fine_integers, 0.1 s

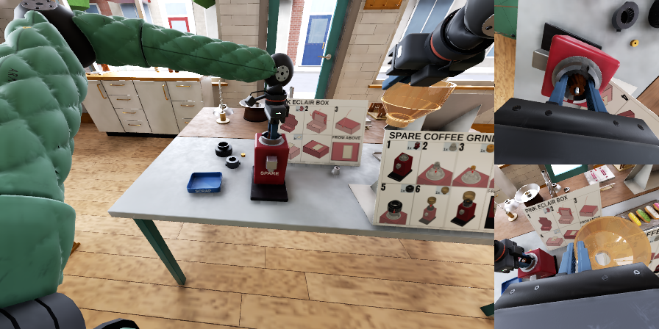R 627 -217 400, 80 3 -60, 3 -100 0, 7. L 690 50 202, 0 0 -100, 96 29 0, 34. Camera 146 17 479, 78 18 -60, 22 -98 0
62692,-21674,39958,-27948,-466,-13942,656,69032,4962,20201,18650,25272,9,3411

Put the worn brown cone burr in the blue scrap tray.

62674,-21634,40000,-27956,-488,-13958,0,69014,4941,20359,18649,25264,39,48
